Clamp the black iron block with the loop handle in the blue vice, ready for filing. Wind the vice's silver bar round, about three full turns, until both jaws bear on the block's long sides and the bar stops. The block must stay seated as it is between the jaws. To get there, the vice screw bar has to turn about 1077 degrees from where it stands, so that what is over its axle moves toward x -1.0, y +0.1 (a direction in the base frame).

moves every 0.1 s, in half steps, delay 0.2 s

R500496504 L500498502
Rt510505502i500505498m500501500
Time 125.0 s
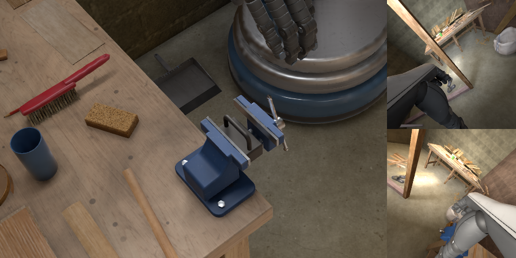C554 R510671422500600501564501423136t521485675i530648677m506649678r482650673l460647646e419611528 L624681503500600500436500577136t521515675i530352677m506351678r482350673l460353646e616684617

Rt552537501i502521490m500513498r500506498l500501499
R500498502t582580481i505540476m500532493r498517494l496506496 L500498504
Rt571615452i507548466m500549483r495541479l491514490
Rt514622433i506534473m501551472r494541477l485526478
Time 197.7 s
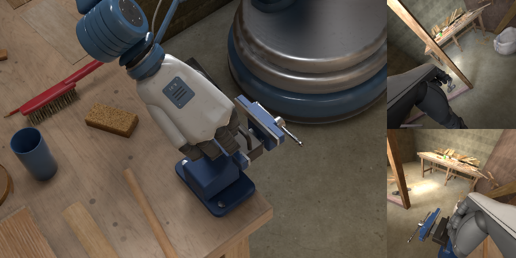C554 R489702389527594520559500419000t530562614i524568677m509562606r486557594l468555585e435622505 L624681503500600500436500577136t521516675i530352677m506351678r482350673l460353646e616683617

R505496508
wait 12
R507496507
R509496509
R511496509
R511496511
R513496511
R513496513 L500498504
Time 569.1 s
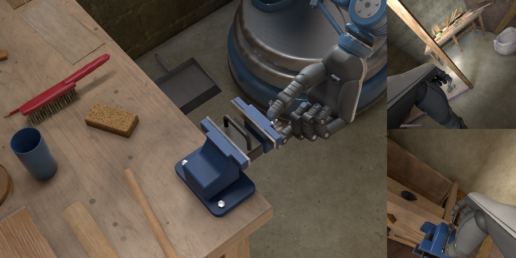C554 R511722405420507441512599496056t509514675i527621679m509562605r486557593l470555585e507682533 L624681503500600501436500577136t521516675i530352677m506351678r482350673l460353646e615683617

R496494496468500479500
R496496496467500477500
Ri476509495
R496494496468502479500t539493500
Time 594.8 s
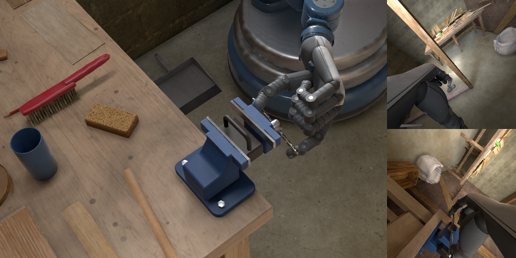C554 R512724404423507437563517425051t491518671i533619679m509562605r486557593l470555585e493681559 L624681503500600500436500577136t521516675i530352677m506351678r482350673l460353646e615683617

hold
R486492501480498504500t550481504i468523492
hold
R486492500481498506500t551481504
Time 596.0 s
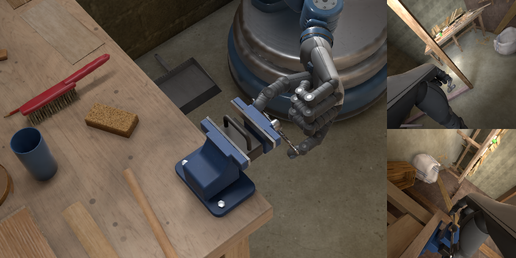C554 R512725404423508437564513424050t490520671i531620679m509562605r486557593l470555585e493681559 L624681503500600500436500577136t521516675i530352677m506351678r482350673l460353646e615683617

R486488500479498506500t551478504i470525491
hold
R486486500478496504500i470525491
hold
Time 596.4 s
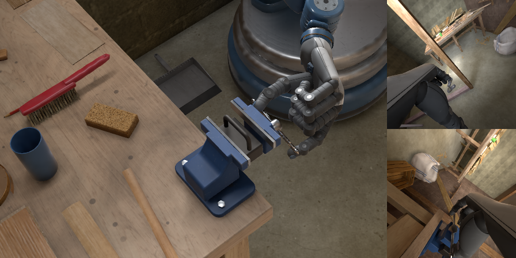C554 R512725404423508437563511423050t489520671i530620679m509562605r486557593l470555585e493681559 L624681503500600500436500577136t521516675i530352677m506351678r482350673l460353646e615683617

R484486500479496506500t550477504
Rt552476504
R486486500479496506500t551476504
Rt552476504i470525491
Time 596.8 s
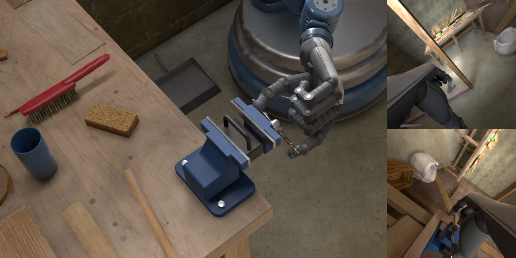C554 R512725404423508437564509423050t488520671i530621679m509562605r486557593l470555585e492681559 L624681503500600500436500577136t521516675i530352677m506351678r482350673l460353646e615683617

R486486500479496506500t551477504
R484486500478496504500t552477504
R486486498478496504500t551476504
Rt552476503
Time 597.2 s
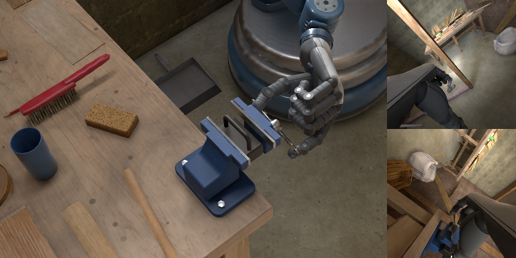C554 R512725404423507437563508423051t488519671i530621679m509562605r486557593l470555585e492681559 L624681503500600500436500577136t521516675i530352677m506351678r482350673l460353646e615683617

R486486498479498506500
R484486500478498504500
R484486500478498504500
R484486500476498505500
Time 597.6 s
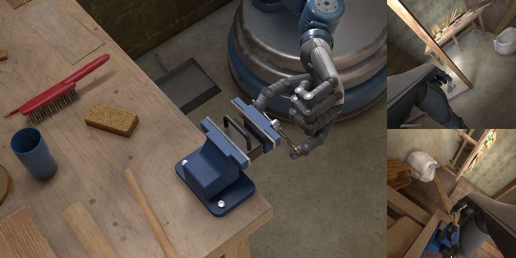C554 R512726404423507437564506423052t489519671i529623679m509562605r486557593l470555585e492681559 L624681503500600500436500577136t521516675i530352677m506351678r482350673l460353646e615683617

Rt552476503
Ri471522491
R484484500478498502500t553477502
Ri471521491
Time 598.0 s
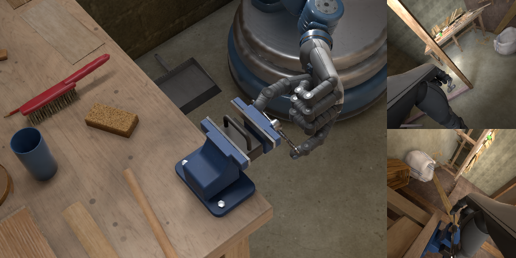C554 R512726404423506436564505423052t489519671i529623679m509562605r486557593l470555585e492681559 L624681503500600500436500577136t521516675i530352677m506351678r482350673l460353646e615683617

R482486500478498502500t553478502
Rt553478502
R484484500476500503500t553479502i471520492
Rt553478502
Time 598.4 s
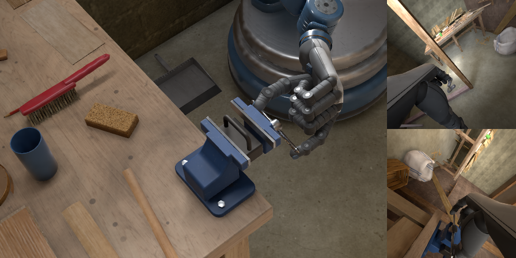C554 R512726404423507436564503423052t488520671i529623679m509562605r486557593l470555585e491681559 L624681503500600500436500577136t521516675i530352677m506351678r482350673l460353646e615683617

Rt553477502i472519492
R484484500478500502500t552477502i471518492
Rt551477502
Ri472518492
Rt550478502i472517492
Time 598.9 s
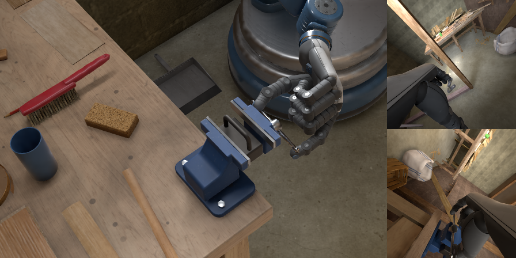C554 R512725404423507436564502423052t488519671i529623679m509562605r486557593l470555585e491681559 L624681503500600501436500577136t521516675i530352677m506351678r482350673l460353646e615683617

R484486500478500504500
Ri472517493
Rt547479503
Rt545479503i472517494
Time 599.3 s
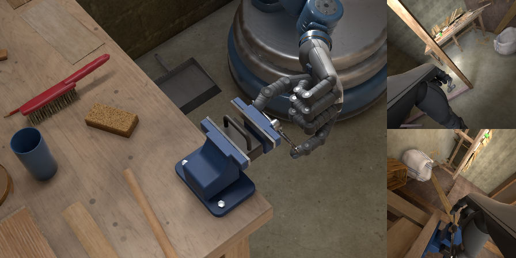C554 R512725404423507436564502423053t489518670i529623678m509562605r486557593l470555585e491681558 L624681503500600500436500577136t521516675i530352677m506351678r482350673l460353646e615683617

R484486502478500502500
Rt542480503i472516494
hold
R482488502476500503500t540480502
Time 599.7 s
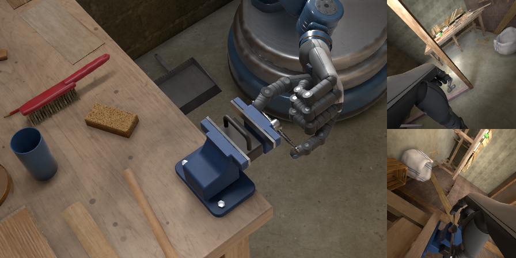C554 R513725404424507436564501423054t489517671i529622679m509562605r486557593l470555585e491681558 L624681503500600500436500577136t521516675i530352677m506351678r482350673l460353646e615683617

hold
R484486502t537480502i472515493
R484486502478502500500t538480503
Rt535481503
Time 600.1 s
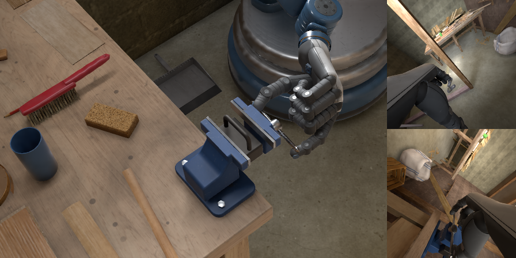C554 R512725404424506435565500424053t489518670i529623679m509562605r486557593l470555585e490681558 L624681503500600501436500577136t521516675i530352677m506351678r482350673l460353646e615683617

R484486502476502503500i473514494
Rt532481502
R484486502476502503500
Rt529482502
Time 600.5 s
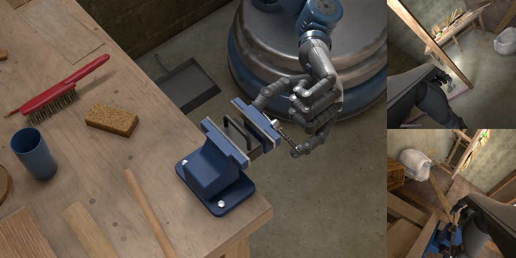C554 R513725404424506436565499424054t489517670i529622679m509562605r486557593l470555585e491681558 L624681503500600501436500577136t521516675i530352677m506351678r482350673l460353646e615683617

R484486502476502501500t530483502
Rt528483502
R484486502476502501500t529483502
Rt528483502
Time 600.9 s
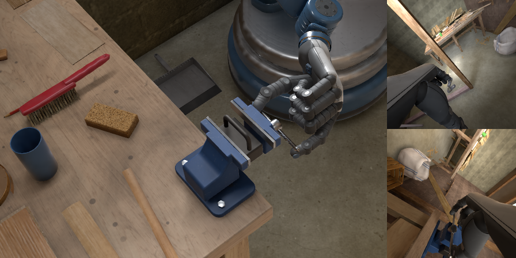C554 R513725404424506435565498424054t490517670i529622679m509562605r486557593l470555585e490681558 L624681503500600501436500577136t521516675i530352677m506351678r482350673l460353646e615683617

R484486502476502501500t529483503i473513494
Rt528483502
R484486500476502501500t529482503
Rt527482502
